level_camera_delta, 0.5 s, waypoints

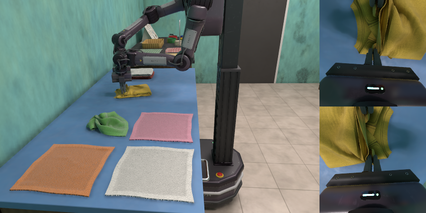R -255 487 1451, 1 99 -10, -99 0 -13, 4. L -238 487 1333, -1 99 11, 99 0 12, 3. Base. Camera 1285, -2 41 91, 100 4 0

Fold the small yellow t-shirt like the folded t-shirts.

R495505500500500500496 L495505499499499500497 B500500500
